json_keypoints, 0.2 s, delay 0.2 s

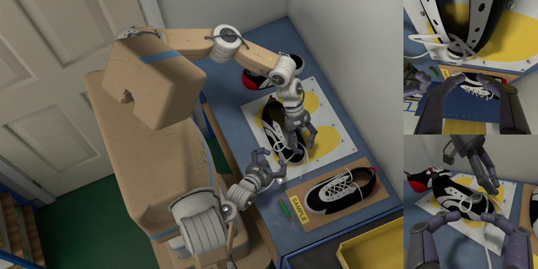R 336 -18 83, 76 49 -43, 49 -87 -12, 33, tips 0 -26 130, 0 24 130. L 438 -33 84, 0 -58 -82, 98 16 -11, 20, tips 0 19 146, 0 -18 147. Base. Camera 51 -580 1660, 5 43 -90, 92 -37 -12
{"right": {"points": [244.7, -76.9, 134.2, 323.1, 4.7, 86.2, 349.0, -41.5, 79.6], "thumb": [0.0, -25.6, 129.8], "index": [0.0, 24.4, 130.4]}, "left": {"points": [437.2, 36.2, 181.7, 457.2, -30.1, 81.6, 418.0, -36.3, 85.9], "thumb": [0.0, 18.8, 145.8], "index": [0.0, -17.8, 146.6]}, "base": [0.0, 0.0, 0.000]}

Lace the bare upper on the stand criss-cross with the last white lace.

{"right": {"points": [244.7, -77.1, 134.2, 323.1, 4.5, 86.1, 349.0, -41.7, 79.6], "thumb": [0.0, -26.0, 130.1], "index": [0.0, 23.9, 130.2]}, "left": {"points": [433.8, 48.0, 167.6, 457.5, -10.4, 64.6, 436.2, -24.9, 71.4], "thumb": [0.0, 11.8, 144.4], "index": [0.0, -7.0, 143.7]}, "base": [0.1, 0.0, 0.000]}
